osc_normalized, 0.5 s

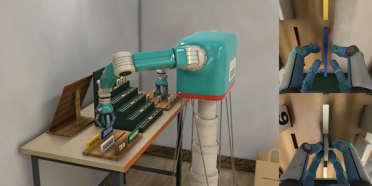R 388 -355 832, 0 0 -100, -72 69 0, 13, tips 0 -11 124, 15 0 124, 0 15 124, -11 0 124. L 456 333 859, 0 0 -100, 70 72 0, 33, tips 0 23 123, 23 0 123, 0 -23 123, -23 0 123. Base. Camera -454 2049 1618, 37 -88 -29, -92 -38 -1

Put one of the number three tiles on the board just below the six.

[0.034, 0.105, 0.376, 0.006, 0.002, 0.000, 1.00, 0.000, 0.089, -0.062, -0.135, 0.000, -0.093, 0.000, -0.142, -0.097, 0.133, 0.000, -0.102, 0.000, 0.000, 0.000, 0.000, 0.000, 0.000, 0.47, 0.000, 0.000, 0.000, 0.000, 0.000, 0.000, 0.000, 0.000, 0.000, 0.000, 0.000, 0.000, 0.000, 0.000, 0.000]
